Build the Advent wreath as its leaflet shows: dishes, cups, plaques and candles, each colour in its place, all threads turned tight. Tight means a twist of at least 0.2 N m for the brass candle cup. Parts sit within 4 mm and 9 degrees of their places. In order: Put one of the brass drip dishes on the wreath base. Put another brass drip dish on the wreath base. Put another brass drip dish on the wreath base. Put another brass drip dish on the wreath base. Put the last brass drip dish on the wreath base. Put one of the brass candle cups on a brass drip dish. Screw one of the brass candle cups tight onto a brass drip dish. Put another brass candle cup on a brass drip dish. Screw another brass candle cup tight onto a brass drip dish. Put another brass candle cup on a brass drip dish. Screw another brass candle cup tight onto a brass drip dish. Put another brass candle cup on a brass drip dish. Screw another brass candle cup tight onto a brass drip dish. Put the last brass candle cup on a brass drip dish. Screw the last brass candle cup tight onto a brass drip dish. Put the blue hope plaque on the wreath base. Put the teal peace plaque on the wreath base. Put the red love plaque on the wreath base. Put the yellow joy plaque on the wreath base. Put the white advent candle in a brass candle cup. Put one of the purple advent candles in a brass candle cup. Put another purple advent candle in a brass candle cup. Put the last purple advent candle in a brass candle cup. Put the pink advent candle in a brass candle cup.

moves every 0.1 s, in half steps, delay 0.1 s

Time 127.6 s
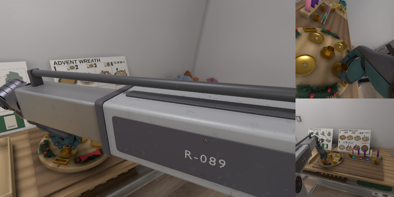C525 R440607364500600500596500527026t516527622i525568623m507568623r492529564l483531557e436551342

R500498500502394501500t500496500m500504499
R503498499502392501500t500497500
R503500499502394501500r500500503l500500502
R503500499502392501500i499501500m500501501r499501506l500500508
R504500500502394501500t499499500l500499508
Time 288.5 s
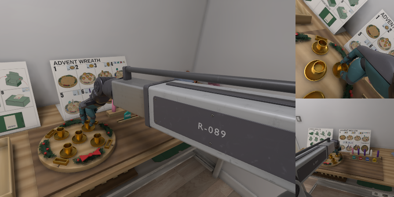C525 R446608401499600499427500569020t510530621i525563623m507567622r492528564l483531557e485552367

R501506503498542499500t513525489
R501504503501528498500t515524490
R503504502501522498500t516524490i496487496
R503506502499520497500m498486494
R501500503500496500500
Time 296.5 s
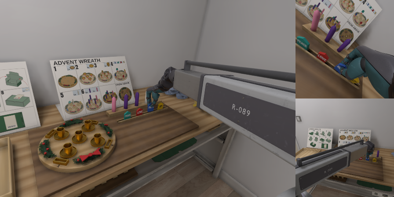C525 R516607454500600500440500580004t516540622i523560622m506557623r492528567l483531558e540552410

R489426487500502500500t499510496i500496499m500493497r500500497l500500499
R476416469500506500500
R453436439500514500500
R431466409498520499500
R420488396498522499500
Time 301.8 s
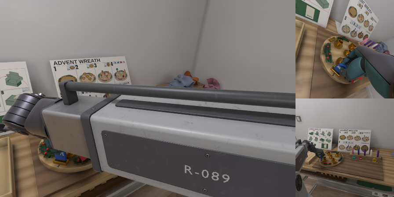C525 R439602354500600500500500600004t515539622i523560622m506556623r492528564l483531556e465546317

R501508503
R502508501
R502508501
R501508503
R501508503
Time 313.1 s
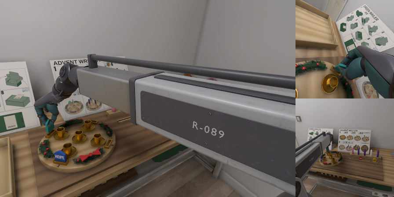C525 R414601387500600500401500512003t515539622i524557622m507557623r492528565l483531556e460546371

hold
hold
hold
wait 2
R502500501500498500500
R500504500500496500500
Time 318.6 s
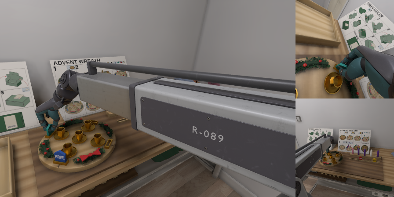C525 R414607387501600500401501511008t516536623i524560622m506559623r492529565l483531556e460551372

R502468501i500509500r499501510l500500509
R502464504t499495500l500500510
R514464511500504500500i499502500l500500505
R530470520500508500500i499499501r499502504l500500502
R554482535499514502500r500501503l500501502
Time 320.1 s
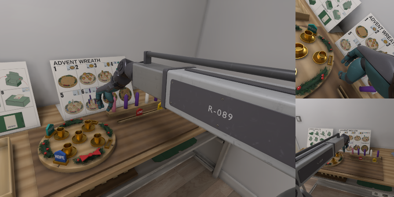C525 R463597419500600500416500554025t515527622i524568623m506568623r492531578l482532570e502542386

R601502568500528500500
R601500568501528498500
R598502566501528498500
R585510556501524498500
R566520545501518498500
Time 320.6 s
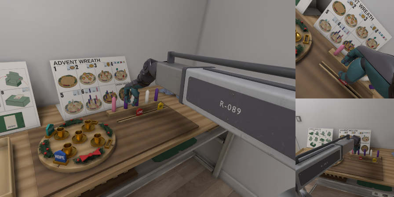C525 R491597436499600500433499574025t515527622i524568623m506568623r492531578l482532570e522543395

R541528529501512498500
R518532513
R505522503
R499508502
R499500502
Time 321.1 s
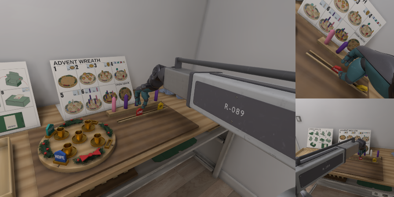C525 R501603443500600500440500580025t515527622i524568623m506568623r492531578l482532570e528548399

hold
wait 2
R497500501
hold
R498502499
hold
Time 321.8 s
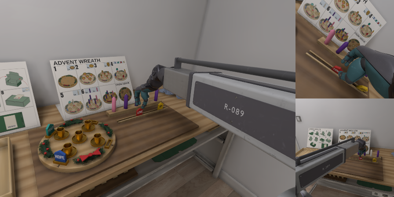C525 R501603443500600501440500580025t515527622i524568623m506568623r492531578l482532570e528548399

hold
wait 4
R500518504t500503500i500499500m500496500
R498536508498502499500t500505500i500497500
R497538505
R499530502i500497500
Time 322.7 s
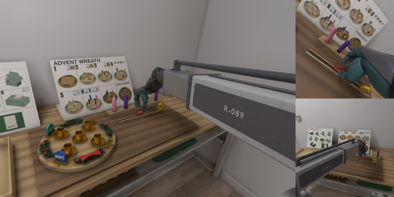C525 R501607443500600500440500580021t515530622i524567623m506565623r492531578l482532570e527551400

R500516500t500502499i500501500m500498499
Rt501507498i500498500m500496499r500500497l500500499
Rt500499500i500499500m500499500r499500500l500500501
Rt500501500i500499500
Rt500498501m500500501r500500501
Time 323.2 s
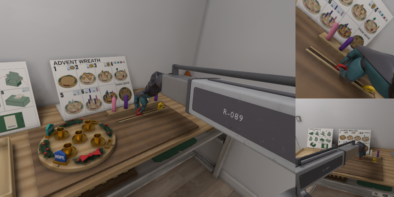C525 R501611443500600500441500581012t515535621i524564623m506561622r492531577l482532569e527555400

Rt500503501i500497500m500496500
Rm500495500
Rt500504500i500496500m500495500
Rt500505500i500497499m500495500
Rt499500500i500496499m500499500
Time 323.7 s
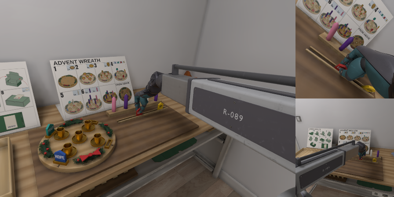C525 R501611443500600500441500581007t515537622i524560622m506557623r492531578l482532570e527555400

Rm500500499
Rt500500499i500501500
hold
hold
hold
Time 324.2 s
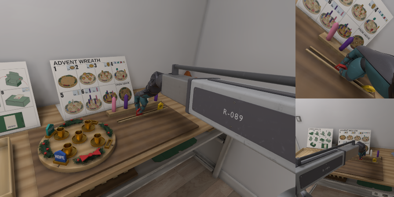C525 R501611443500600500441500581007t515536622i524559622m506558623r492531578l482532570e527555400

Ri500502501
R501500503t500505498i500503500m500498499r500500499
Rt501509497i499500500m500496498r500499496l501500497
Rt501512496i499497499m499494498l502499496
Rm499493497r500499496
Rt501509497r500499496l502499496
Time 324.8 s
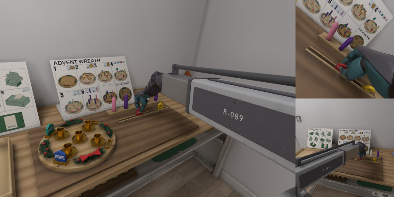C525 R501611443500600500441500580004t515540621i523560622m506558623r492530575l483531567e527555401

R500498500m500492497r500499496l501499496
R500486500r500499496l501499496
R498472499500498500500r500499496l501499496
R494464487502494501500m499492496r500499496l501500497
R487464467500488500500i500497500r500499496
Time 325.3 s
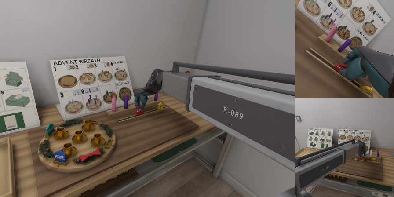C525 R500607443500600500440500580004t516539621i523560622m507557623r492529570l484530561e527552400

R476474436500478500500r500499496l500501499
R464482413500468500500
R456486394500460500500t499509497m500494498r500500496l500501499
R451486384498458499500
R451486379497456501500
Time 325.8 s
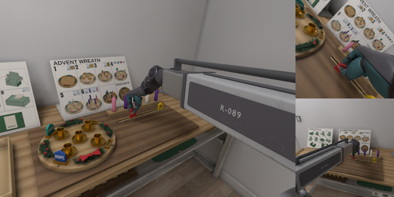C525 R492601421500600501421500561004t516539621i523560622m506557623r492528566l483531558e525546387

R451486379497456501500
R452486382497456501500
R452486382497456501500
R456492394499460502500
R464500413499466502500
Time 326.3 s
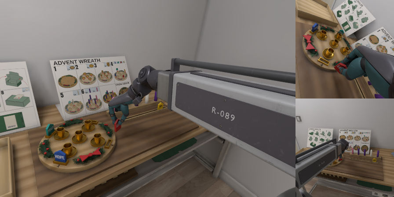C525 R478597389500600501403500525004t516539622i523560622m506557623r492528566l483531557e519542366

R476516443497478501500
R488528474497490501500
R495524492498496499500
hold
hold
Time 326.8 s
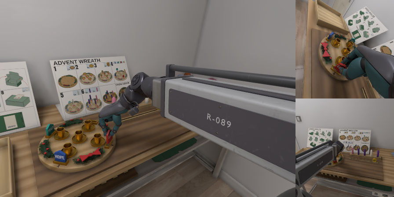C525 R474601378500600500401500511004t516539622i523560622m506557623r492528566l483531557e515545358

hold
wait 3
R499500502500492500500
R496498502499484502500
R495498501499482502500
R496498502500484500500t498509496m500493496r500501498l500500499
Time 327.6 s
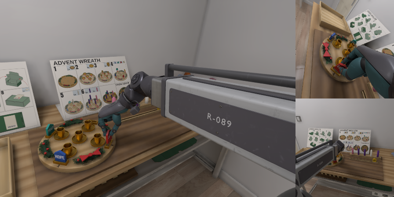C525 R473601378500600500400500504004t516539622i523560622m506557623r492528566l483531557e514545360

hold
hold
hold
hold
R499502502
R499504502
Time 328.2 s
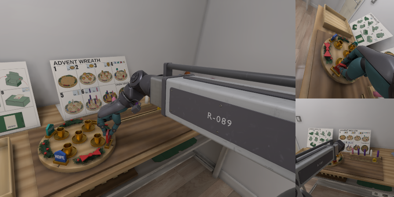C525 R473601378500600500400500499004t515539621i523559622m507557622r492529564l483531556e513545362

R499506502
R501508503
R502508501
R502508501
R499508502
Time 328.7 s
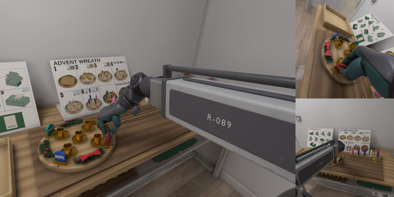C525 R473602378500600500400500499004t515539621i523559622m507557622r492529564l483531556e513546362

R499510502
R501510503
R501508503
R501508503
R501510503
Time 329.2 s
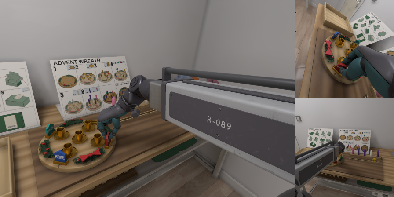C525 R473605378500600500400500499004t515539621i523560622m507557622r492529564l483531556e513548362

R501510503
hold
hold
R501500503
hold
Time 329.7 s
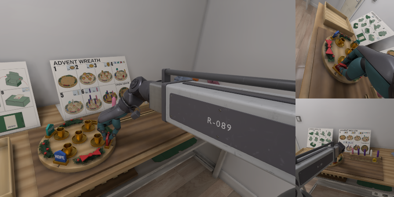C525 R473606378500600500400500499004t515539621i523559622m507556622r492529564l483531556e513550362

hold
hold
R499502502t499507497m499495498r499500499
R500504500t500503499i500499500m499498499r500500499
Rt500499500i500501500m500501500r501500500
Rr501500500
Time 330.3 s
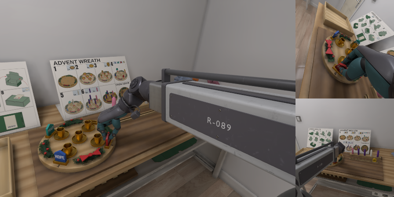C525 R473606378500600500400500499004t515539621i523559622m507556622r492529564l483531556e513550362

Ri500501500m501501500
R499500502t500499500i500501500m500501500r499500500
R499490502t500498500i500503501m500503500
R502478501t500493500i500506500m500507500r499500503l500500502
R502470501t500492500i500507500m500508500l500499505
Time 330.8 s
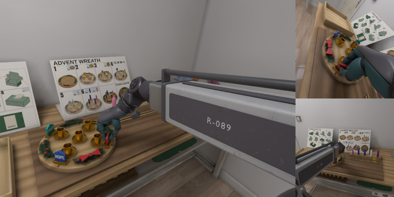C525 R473605378500600500400500499009t515536622i523562623m507559622r492529564l483531556e513549362

R502464504t500493500i500504500r499501509l499501507
R508464514500504500500m499503500l499501510
R519470530500508500500r500501504
R535484554500516500500r500502505l500501506
R549494574500522500500r500501503
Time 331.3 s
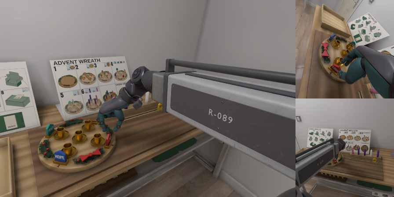C525 R475597381500600500400500502024t515528621i523567623m506567622r492530574l482531566e515542364

R559500592500528500500r500501503
R565500602500532500500l500501502
R568500604500532500500
R569502602501532498500
R568502604501532498500
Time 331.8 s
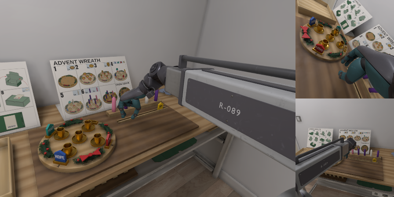C525 R491596405499600500404500527024t515528621i523567623m506567622r492531578l482532570e527542379

R568500604501532498500
R568500604500532500500
R568500604502532501500
R567502606503532499500
R567502606501532498500
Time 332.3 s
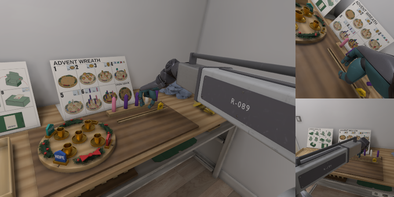C525 R509596433499600499416500554024t515528621i523567623m506567622r492531578l482533570e540542397

R568502604501532498500
R564502599501532498500
R554510584501526498500
R546518570503522499500
R527528544503514499500
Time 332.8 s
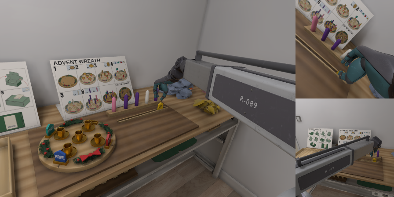C525 R527597459500600499434500575024t515528621i523567623m506567622r492531578l482533570e551543417

R509534520
R501524505
hold
hold
hold
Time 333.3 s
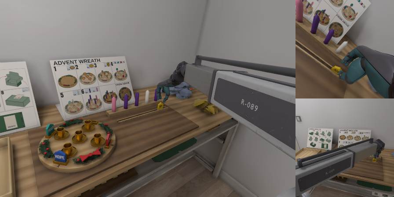C525 R531603465500600500439500579024t515528621i523567623m506567622r492531578l482533570e553548421

hold
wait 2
R499520502500502500500t500502500i500496500m500497500
R499538502500504500500t500501500i500499500m500500501
R497540501t500506499i500497499m500498499r500500498l501500499
R499530502t500501501i500498500m500498500r499500500l501500501
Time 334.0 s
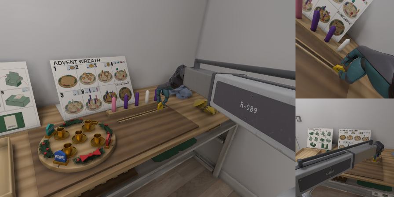C525 R531608465500600500440500580021t515529621i523565623m506566623r492531578l482533570e553552421

R500516500t500499500i500499500m500499500
R500506500t500503499i500497500m500497500r500500499l501500500
Rt500501500i500499500m500499500r500500499l500500501
Rt500503500i500498500l501500500
Rt500499501i500498500m500500501r500500501l500500501
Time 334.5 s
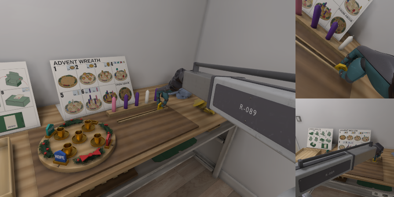C525 R530611465500600500440500580015t515532621i523562623m506563622r491531578l482532570e552555421

Rt500502501i500495499m500496501r500500501
Rt500504500i500495499r500499500
Rt500505500i500496499m500494500r500500499
Rt500505500i500496499m500494499
Rt500504500i500496499m500494499
Rt500501499i500501500m500499499
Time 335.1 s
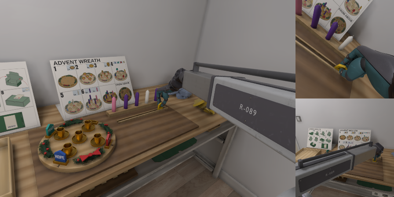C525 R530611465500600500440500580006t515536622i524557622m506557623r491531578l481532571e552555421

Rt500506497i499500500m500498499r500500499l501500499
Rt501511496i499498500m500496498r500499496l502499497
Rt501512495i499495498m499494497l502499496
Rt501511496r500499496l502499496
R500496500i499494498m499493497r500499496l502499496
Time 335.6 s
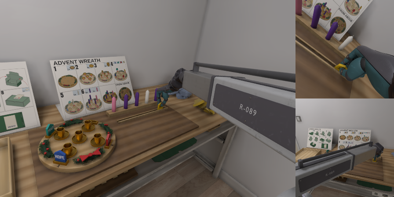C525 R530611465500600500440500580004t515538621i523557622m506557623r492531576l482531568e552555421

R500484500r500499496l502499496
R498472499500502500500r500499496l501499496
R486468492500504500500r500499496l501500496
R467468480500508500500
R442474465500514500500r500499496l501500498
